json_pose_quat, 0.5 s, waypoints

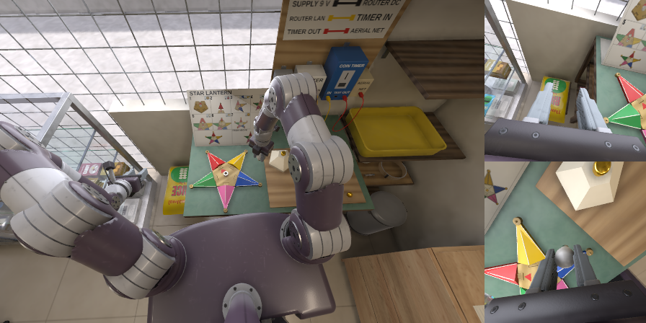R 455 -166 132, 0 -1 -100, -70 -71 0, 29. L 418 344 200, 78 -7 -62, -9 -100 0, 40. Base. Camera 9 -10 884, 50 -8 -86, -16 -99 0
{"right": {"position": [0.455, -0.166, 0.132], "rotation": [0.003, 0.926, -0.379, 0.002], "gripper": 0.029}, "left": {"position": [0.418, 0.344, 0.200], "rotation": [0.021, 0.900, -0.040, 0.434], "gripper": 0.040}, "base": [0.000, 0.000, 0.000]}

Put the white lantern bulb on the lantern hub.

{"right": {"position": [0.445, -0.036, 0.103], "rotation": [0.000, 0.999, -0.038, 0.003], "gripper": 0.025}, "left": {"position": [0.418, 0.345, 0.200]}}
